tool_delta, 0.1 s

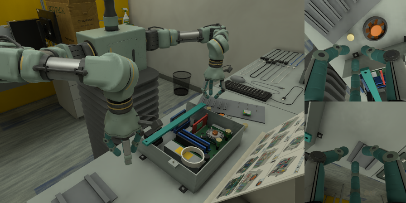R -81 402 399, 0 100 0, -71 0 -70, 32, tips 0 -24 146, 21 12 147, -21 12 147. L 279 474 849, 1 100 -1, 80 -2 -60, 27, tips 0 22 146, 19 -11 146, -19 -10 146. Base. Camera 587, -1 51 86, 100 2 0

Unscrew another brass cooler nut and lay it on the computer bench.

R500500500500500500501t500500500i499500500m500500500 L465519491497502562501t500501501i500500500m500500500 B500500500
